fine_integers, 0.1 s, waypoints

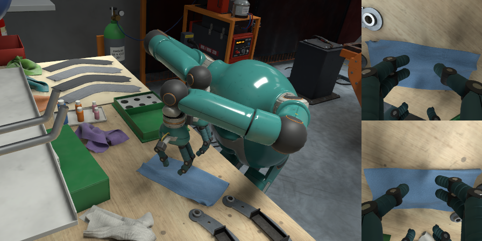R 427 118 89, 3 5 -100, -39 92 3, 40, tips 0 -28 146, 12 28 147, -12 29 146. L 533 161 91, -6 2 -100, 40 -91 -5, 36, tips 0 27 145, 12 -26 147, -12 -26 147. Base. Camera 978 697 654, -56 -66 -51, -79 61 7
42724,11795,8866,-6136,30364,673,3975,0,-2844,14551,1152,2804,14655,-1151,2878,14628,53271,16108,9061,-30373,-6388,869,3639,0,2723,14543,1151,-2644,14658,-1151,-2609,14669,0,0,0

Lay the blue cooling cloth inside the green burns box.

43420,12378,5638,-5992,30378,716,3723,0,-2750,14554,1151,2672,14615,-1152,2717,14629,52665,15529,5791,-30406,-6247,883,3796,0,2782,14594,1151,-2661,14675,-1151,-2628,14687,-1,8,-3
